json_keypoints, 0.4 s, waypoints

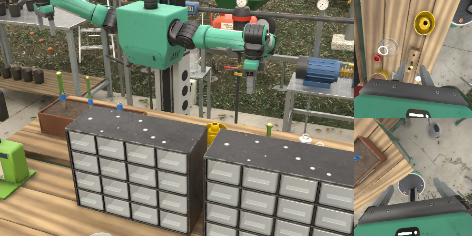R 507 -273 358, -1 0 -100, -26 -96 1, 110. L 431 744 267, 0 -1 -100, -97 -24 0, 38. Base. Camera 1763 1314 909, -73 -50 -47, -55 83 -2
{"right": {"points": [507.7, -272.3, 478.4, 523.8, -210.0, 358.0, 489.7, -335.5, 358.8]}, "left": {"points": [430.9, 744.7, 387.4, 402.7, 736.8, 267.4, 459.4, 750.9, 267.4]}, "base": [0.0, 0.0, 0.000]}

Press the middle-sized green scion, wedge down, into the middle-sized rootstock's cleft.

{"right": {"points": [507.7, -272.9, 478.1, 523.8, -210.5, 357.8, 489.6, -336.0, 358.5]}, "left": {"points": [403.3, 822.7, 278.7, 374.1, 818.4, 158.8, 432.0, 826.5, 158.6]}, "base": [-0.1, 0.1, 0.000]}
